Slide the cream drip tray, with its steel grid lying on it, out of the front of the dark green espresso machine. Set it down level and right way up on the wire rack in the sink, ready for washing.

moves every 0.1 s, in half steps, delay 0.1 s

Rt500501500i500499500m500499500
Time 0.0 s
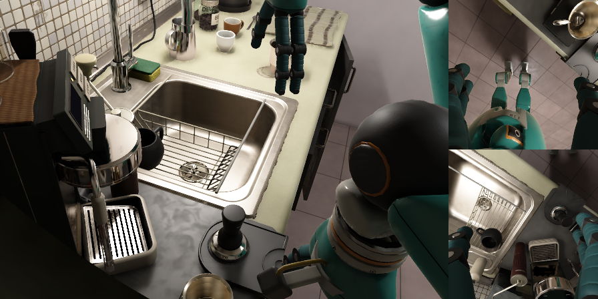C540 R525567389499600500524500403126t500425646i512574647m488574647e592536410 L532593295499600501476499597126t500575645i512426647m488426647e566550230

R498504497501496502500t500509500i500491500m500491500
R492512493502488503500t500512500i500488500m500488500
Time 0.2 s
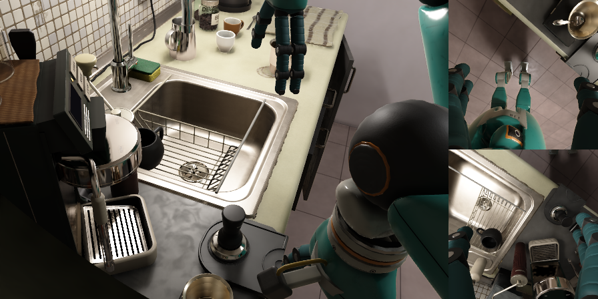C540 R525567389499600500525501403126t500428646i512571647m488571647e592536410 L532593295499600501476499597126t500575645i512426647m488426647e566550230

R483526488502476506500t500511500i500489500m500489500
R476540481504464509500t500508499i500490499m500490499
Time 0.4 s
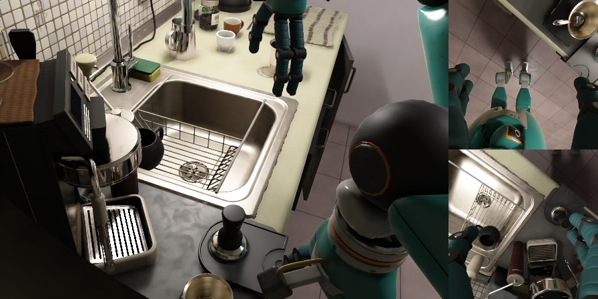C540 R523570388497600501533502406109t500436646i512562647m488562647e591537411 L532593295499600501476499597126t500575645i512426647m488426647e566550230

R469548476507454512500t500507500i500489500m500489500
R468550474507452512500t500506500i500489500m500489500
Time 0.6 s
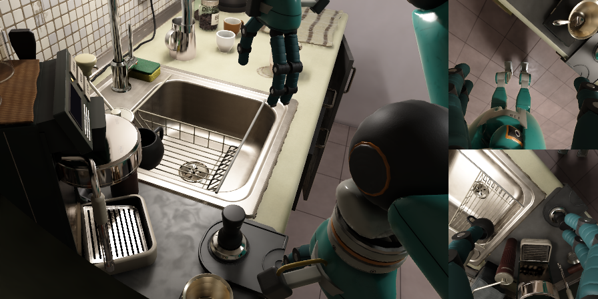C540 R520575385492600503549507413098t500441646i512556647m488556647e589539413 L532593295499600501476499597126t500575645i512426647m488426647e566550230

R468550474507452512500t500506500i500488500m500488500
R468552474505452514500t500507500i500489500m500489500
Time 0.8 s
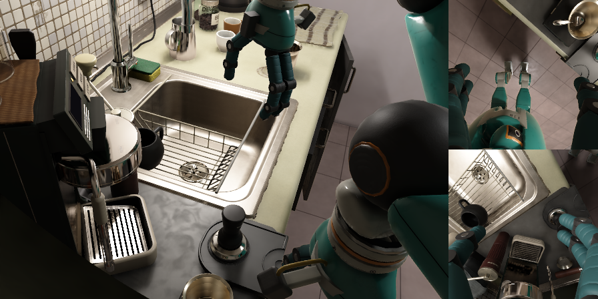C540 R516581382487599504563512424088t500444646i512549647m488549647e587541414 L532593295499600501476499597126t500575645i512426647m488426647e566550230

R468552474505452514500t500508500i500489500m500489500
R468550474505452514500t500508500i500488500m500488500
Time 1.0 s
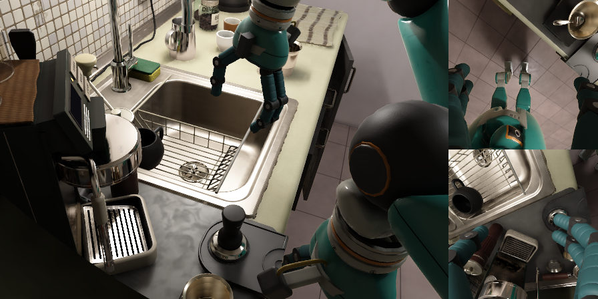C540 R512587379481598503576517437077t500448646i512543647m488543647e585544416 L532593295499600501476499597126t500575645i512426647m488426647e566550230

R466550475507452512500t500509500i500488500m500488500
R468550477507452512500t500509500i500494500m500494500
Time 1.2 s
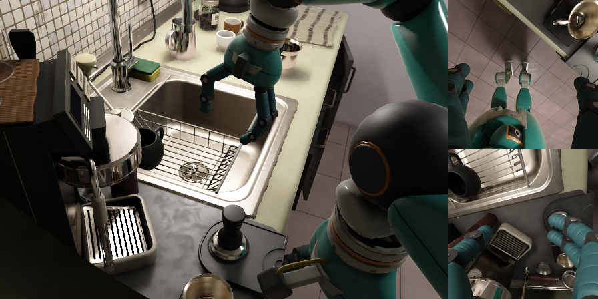C540 R508592376476597502585522452065t500453646i512536647m488536647e583547417 L532593295499600501476499597126t500575645i512426647m488426647e566550230

R468552474505452514500t500509500i500495500m500495500
R466552475505452514500t500510500i500496500m500496500
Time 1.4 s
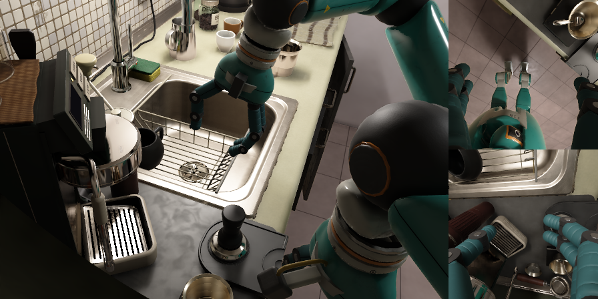C540 R505598374471596500591527470057t500459646i512533647m488533647e581549418 L532593295499600501476499597126t500575645i512426647m488426647e566550230

R462550473505452514500t500500499i500498500m500498500
R458550471505452514500t500509498i500491498m500491498
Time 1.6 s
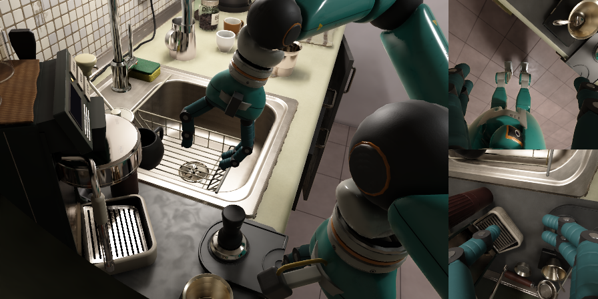C540 R500604371467594496594532488051t500463646i512531647m488531647e579551418 L532593295499600501476499597126t500575645i512426647m488426647e566550230

R456550468506454511500t500505500i500499500m500499500
R452548466506458511500t500505500
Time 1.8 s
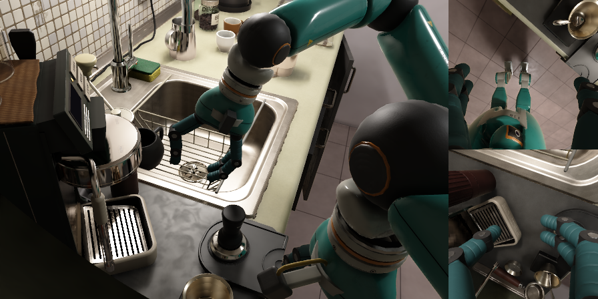C540 R496609367464593492593536506043t500467645i512527646m488527646e576550416 L532593295499600501476499597126t500575645i512426647m488426647e566550230

R449542466503464510500t500503500i500499500m500499500
R450536467502470509500t500502500i500501500m500501500
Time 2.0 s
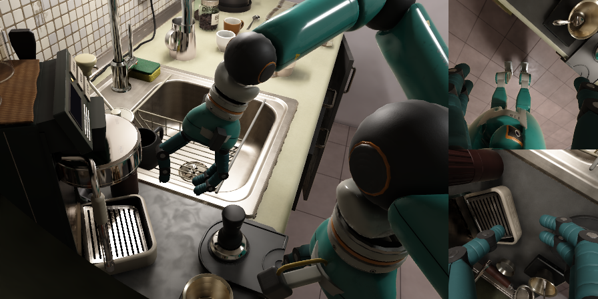C540 R490614363462592489590539520043t500468645i512529647m488529647e572549412 L532593295499600501476499597126t500575645i512426647m488426647e566550230

R458526474503478508500
R471516482502486506500
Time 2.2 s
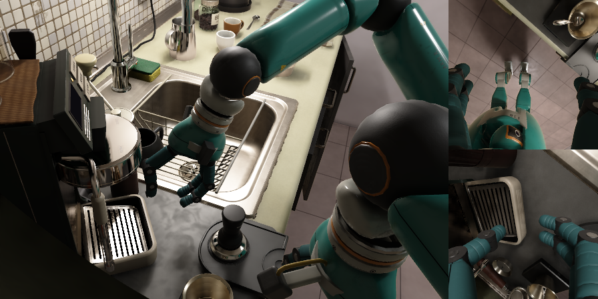C540 R485618360461591487587541528042t500470645i512528646m488528646e569548408 L532593295499600501476499597126t500575645i512426647m488426647e566550230

R483506490500492503500
R493502498
